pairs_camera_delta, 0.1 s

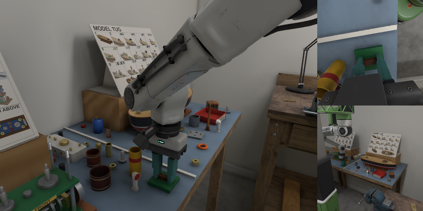R 15 181 551, -3 95 32, 87 18 -46, 31. Base. Camera 376, 3 -95 -32

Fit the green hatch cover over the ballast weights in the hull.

position x=+1 y=-21 z=+0 rotation rx=+0.0 ry=-0.9 rz=-0.3 grip=-7 | base forward=+0 left=+0 turn_left=+0.0
